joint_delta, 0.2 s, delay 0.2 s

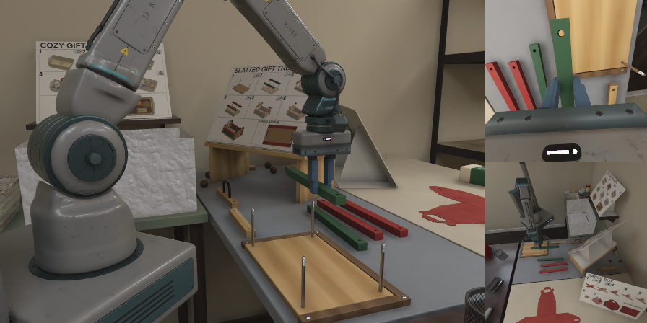R joints 20 26 -15 111 9 44 -83, 455 -250 133, 0 0 -100, -68 74 0, 21. Torso joints 606. Base. Camera -310 -475 350, 86 47 -20, 47 -88 -2

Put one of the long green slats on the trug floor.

R626507499491504503354479 B500500500
